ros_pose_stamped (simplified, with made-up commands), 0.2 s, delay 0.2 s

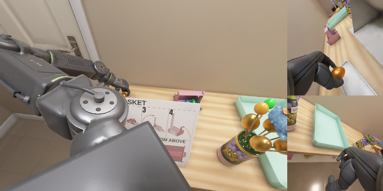R 497 -260 151, -10 -3 -99, 96 27 -10, 28, tips 13 11 91, 13 68 92, 5 36 62, -9 33 56, -18 33 50. L 206 523 92, 2 -2 -100, -94 33 -3, 17, tips 13 -18 104, 13 -58 105, 6 -37 54, -9 -35 49, -18 -34 44. Base. Head 62 50. Camera 88 69 633, 30 57 -77, 88 -47 0
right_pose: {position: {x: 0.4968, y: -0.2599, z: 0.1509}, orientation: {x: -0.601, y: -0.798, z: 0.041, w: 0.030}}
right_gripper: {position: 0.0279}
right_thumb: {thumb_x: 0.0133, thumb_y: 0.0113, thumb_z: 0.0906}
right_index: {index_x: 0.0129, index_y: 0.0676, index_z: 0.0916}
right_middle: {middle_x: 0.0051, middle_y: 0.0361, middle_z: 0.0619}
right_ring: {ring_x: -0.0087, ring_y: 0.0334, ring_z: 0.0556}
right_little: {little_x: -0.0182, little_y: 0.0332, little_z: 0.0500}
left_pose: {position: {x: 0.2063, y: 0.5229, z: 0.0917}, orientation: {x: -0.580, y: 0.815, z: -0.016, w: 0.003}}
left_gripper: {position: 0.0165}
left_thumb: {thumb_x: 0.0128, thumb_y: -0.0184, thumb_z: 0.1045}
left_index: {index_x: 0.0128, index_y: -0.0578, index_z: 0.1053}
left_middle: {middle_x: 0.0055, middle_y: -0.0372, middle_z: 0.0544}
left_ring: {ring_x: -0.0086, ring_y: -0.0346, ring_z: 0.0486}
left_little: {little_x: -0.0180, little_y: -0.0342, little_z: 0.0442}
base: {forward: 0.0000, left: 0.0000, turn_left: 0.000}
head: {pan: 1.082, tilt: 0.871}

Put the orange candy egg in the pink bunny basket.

right_pose: {position: {x: 0.4966, y: -0.2599, z: 0.1509}, orientation: {x: -0.601, y: -0.798, z: 0.040, w: 0.031}}
right_gripper: {position: 0.0283}
right_thumb: {thumb_x: 0.0132, thumb_y: 0.0112, thumb_z: 0.0906}
right_index: {index_x: 0.0133, index_y: 0.0672, index_z: 0.0915}
right_middle: {middle_x: 0.0051, middle_y: 0.0361, middle_z: 0.0620}
right_ring: {ring_x: -0.0081, ring_y: 0.0336, ring_z: 0.0558}
right_little: {little_x: -0.0179, little_y: 0.0330, little_z: 0.0504}
left_pose: {position: {x: 0.3114, y: 0.4839, z: 0.1018}, orientation: {x: -0.561, y: 0.826, z: -0.046, w: 0.017}}
left_gripper: {position: 0.0013}
left_thumb: {thumb_x: 0.0128, thumb_y: -0.0270, thumb_z: 0.1024}
left_index: {index_x: 0.0137, index_y: -0.0510, index_z: 0.1040}
left_middle: {middle_x: 0.0055, middle_y: -0.0372, middle_z: 0.0543}
left_ring: {ring_x: -0.0089, ring_y: -0.0348, ring_z: 0.0486}
left_little: {little_x: -0.0175, little_y: -0.0342, little_z: 0.0441}
base: {forward: 0.0000, left: 0.0001, turn_left: 0.000}
head: {pan: 1.081, tilt: 0.871}
